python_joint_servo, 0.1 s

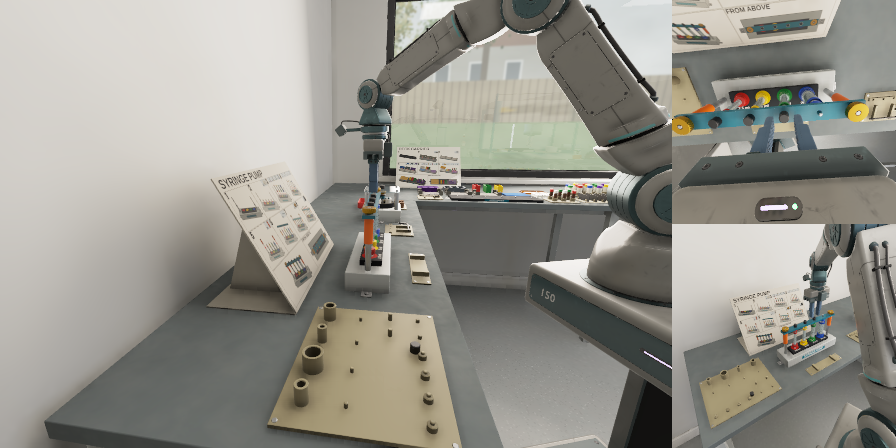R joints 31 29 -21 89 11 64 -35, 436 -385 210, -1 1 -100, -34 -94 -1, 28. Torso joints 490. Camera 679 421 338, -17 -95 -26, -98 18 -1
arm.servo_j([0.541, 0.510, -0.365, 1.555, 0.197, 1.124, -0.603])
arm.gripper.move(0.028)
torso.move(0.490)

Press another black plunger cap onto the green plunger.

arm.servo_j([0.542, 0.515, -0.363, 1.559, 0.199, 1.115, -0.605])
